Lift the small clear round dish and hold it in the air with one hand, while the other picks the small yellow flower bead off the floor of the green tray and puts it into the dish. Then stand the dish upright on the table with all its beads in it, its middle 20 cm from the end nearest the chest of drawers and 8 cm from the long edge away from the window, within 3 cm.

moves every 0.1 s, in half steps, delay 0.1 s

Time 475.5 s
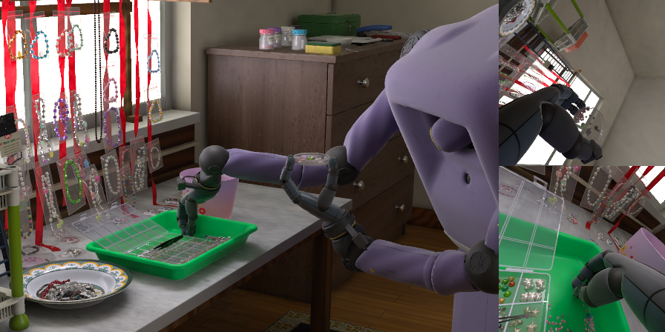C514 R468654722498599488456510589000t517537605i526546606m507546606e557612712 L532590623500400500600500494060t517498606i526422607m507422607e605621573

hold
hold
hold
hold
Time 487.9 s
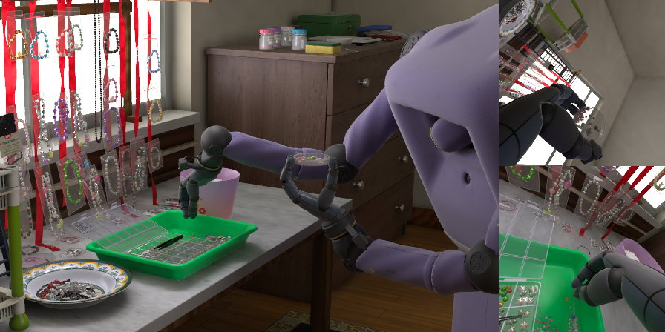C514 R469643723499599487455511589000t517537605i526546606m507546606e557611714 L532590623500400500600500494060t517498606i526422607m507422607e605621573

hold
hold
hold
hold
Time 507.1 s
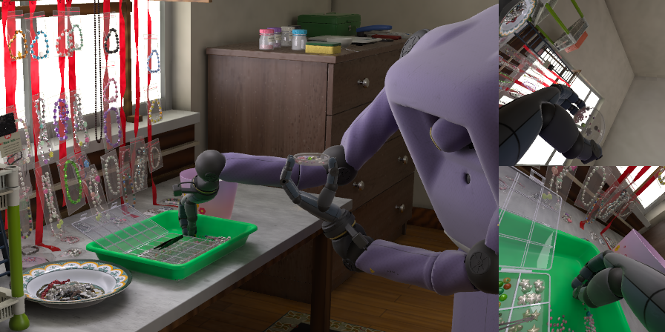C514 R469654722500600499462501593000t517536605i526546606m507546606e555611710 L532590623500400500600500494060t517498606i526422607m507422607e605621573

hold
hold
hold
hold
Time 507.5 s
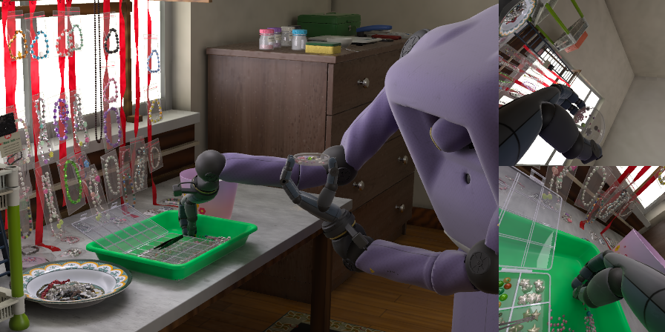C514 R469654722500600499462501593000t517536605i526546606m507546606e555611710 L532590623500400500600500494060t517498606i526422607m507422607e605621573

hold
hold
hold
hold
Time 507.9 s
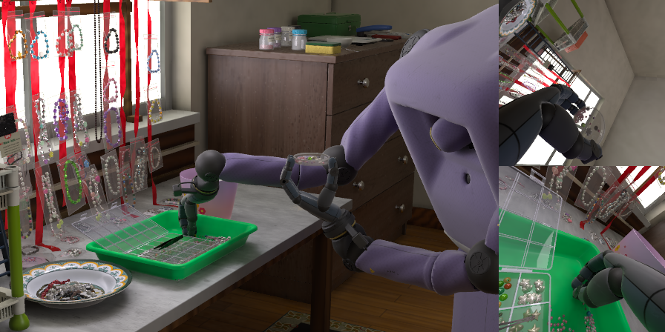C514 R469654722500600499462502593000t517536605i526546606m507546606e555611710 L532590623500400500600500494060t517498606i526422607m507422607e605621573

hold
hold
hold
hold
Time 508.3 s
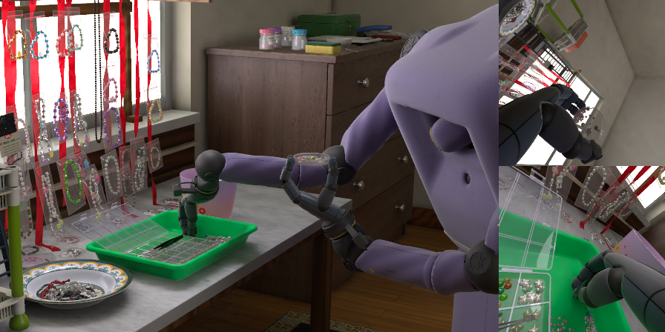C514 R469654722500600499462502593000t517536605i526546606m507546606e555611710 L532590623500400500600500494060t517498606i526422607m507422607e605621573

hold
hold
hold
hold
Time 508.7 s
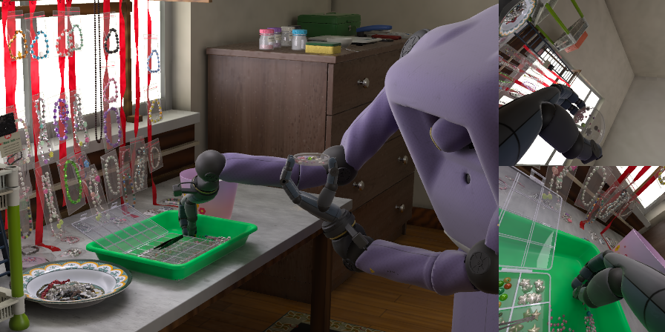C514 R469654722500600499462502593000t517536605i526546606m507546606e555611710 L532590623500400500600500494060t517498606i526422607m507422607e605621573

hold
hold
hold
hold
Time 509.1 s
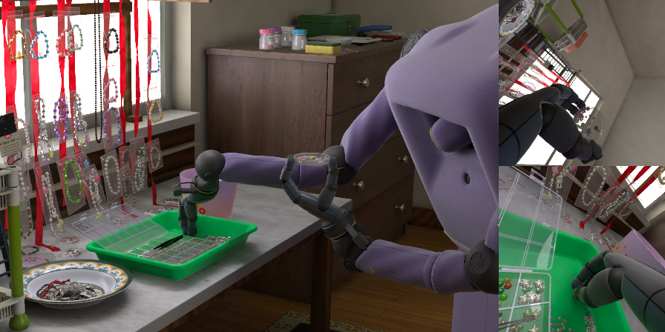C514 R469654722500600499462502593000t517536605i526546606m507546606e555611710 L532590623500400500600500494060t517498606i526422607m507422607e605621573

hold
hold
hold
hold
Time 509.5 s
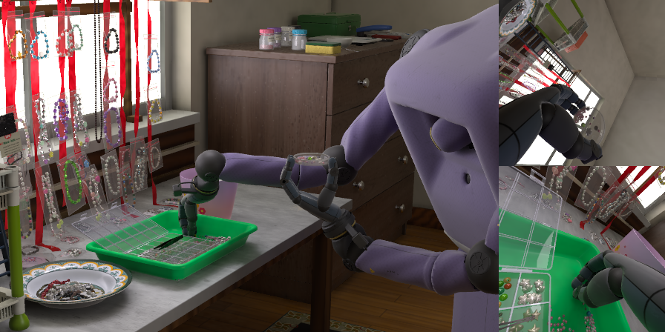C514 R469654722500600499462502593000t517536605i526546606m507546606e555611710 L532590623500400500600500494060t517498606i526422607m507422607e605621573

hold
hold
hold
hold
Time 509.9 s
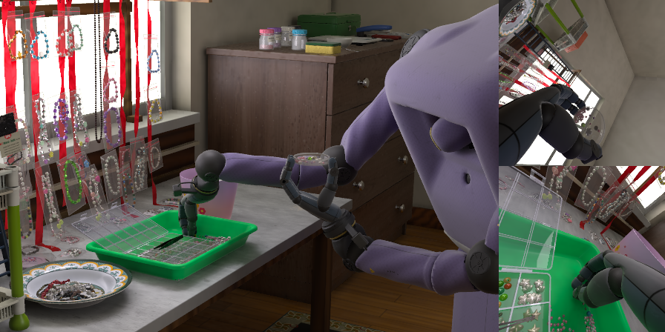C514 R469654722500600499462502593000t517536605i526546606m507546606e555611710 L532590623500400500600500494060t517498606i526422607m507422607e605621573

hold
hold
hold
hold
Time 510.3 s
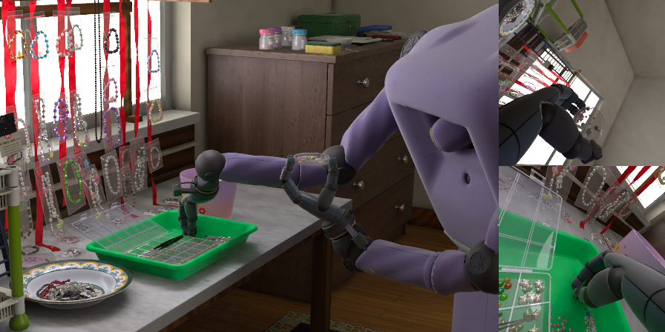C514 R469654722500600499462502593000t517536605i526546606m507546606e555611710 L532590623500400500600500494060t517498606i526422607m507422607e605621573

hold
hold
hold
hold
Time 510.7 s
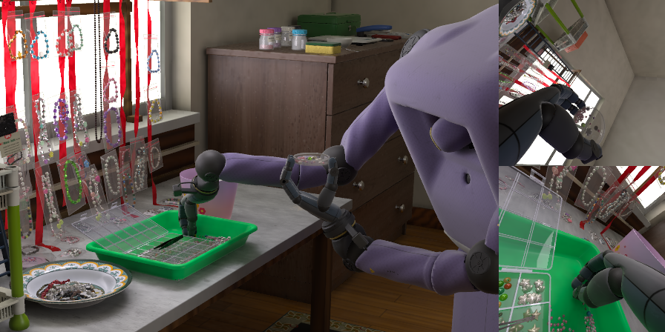C514 R469654722500600499462502593000t517536605i526546606m507546606e555611710 L532590623500400500600500494060t517498606i526422607m507422607e605621573

hold
hold
R502498499
R502494499
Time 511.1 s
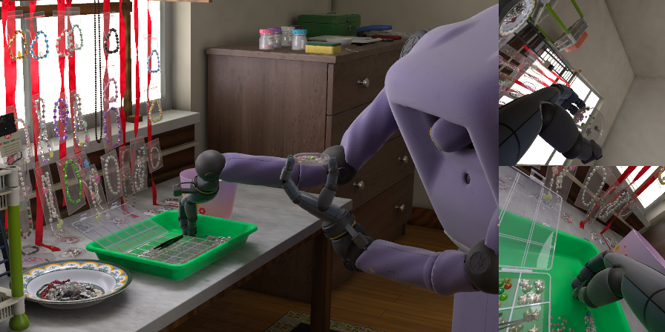C514 R469654722500600499462502593000t517536605i526546606m507546606e555611710 L532590623500400500600500494060t517498606i526422607m507422607e605621573

R502490499
R500486500
R501482502
R504476502
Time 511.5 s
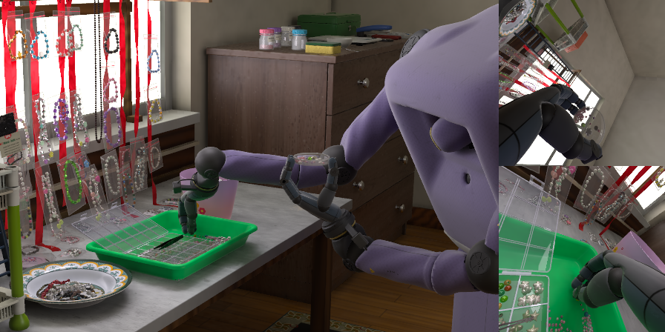C514 R469652722500600499462501593000t517536605i526546606m507546606e555611710 L532590623500400500600500494060t517498606i526422607m507422607e605621573

R505470504500498500500
R505466504
R504468505
R504476502
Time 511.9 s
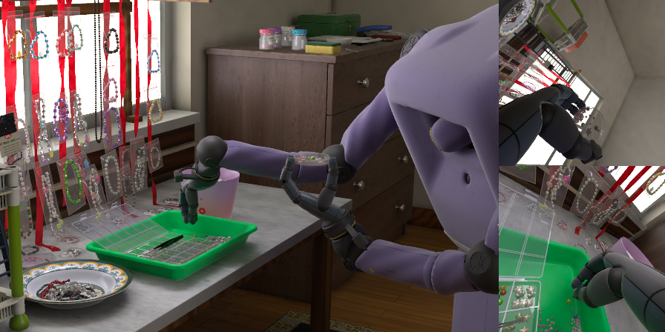C514 R469645722500600498461502592000t517536605i526546606m507546606e555611711 L532590623500400500600500494060t517498606i526422607m507422607e605621573

R503486500e492492506
hold
hold
hold
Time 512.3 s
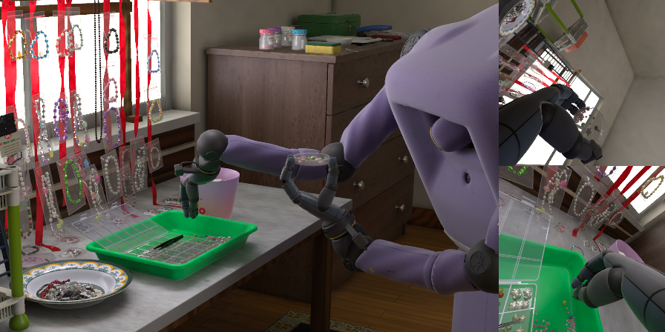C514 R470643723500600499462502592000t517536605i526546606m507546606e555610712 L532590623500400500600500494060t517498606i526422607m507422607e605620573

hold
hold
hold
hold
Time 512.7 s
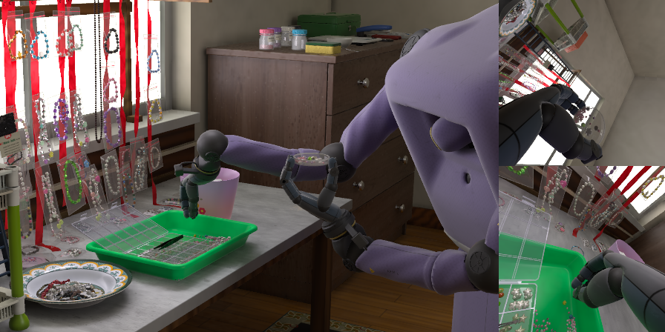C514 R470643723501600498462502592000t517536605i526546606m507546606e555610712 L532590623500400500600500494060t517498606i526422607m507422607e605620573

hold
hold
hold
hold
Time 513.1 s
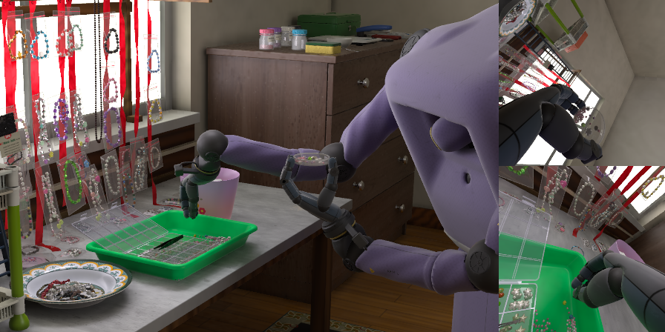C514 R470643723501600498462502592000t517536605i526546606m507546606e555610712 L532590623500400500600500494060t517498606i526422607m507422607e605620573

hold
hold
hold
hold
